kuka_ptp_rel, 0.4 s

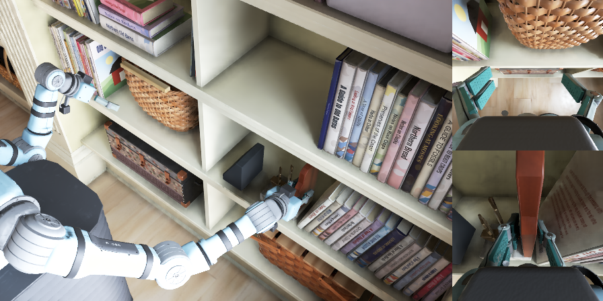R joints 41 31 54 49 -40 -29, 668 -449 697, 89 0 -46, 0 -100 0, 32. L joints 36 0 114 0 -111 0, 535 211 753, 61 0 -79, 0 -100 0, 120. Torso joints 101. Camera -68 -784 1761, 51 42 -75, 63 -77 0

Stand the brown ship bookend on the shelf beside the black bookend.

R: PTP_REL {A1 -16.01, A2 7.81, A3 23.15, A4 -2.40, A5 -2.51, A6 17.67}
R: GRIP(42.0)
